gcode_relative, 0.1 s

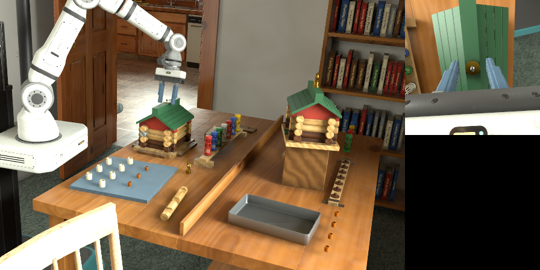R 483 220 189, -3 -25 -97, -99 13 0, 43. Base. Camera 1019 -1492 654, -21 93 -32, 97 24 6

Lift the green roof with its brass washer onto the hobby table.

G91 G1 X0.2 Y0.0 Z-3.3
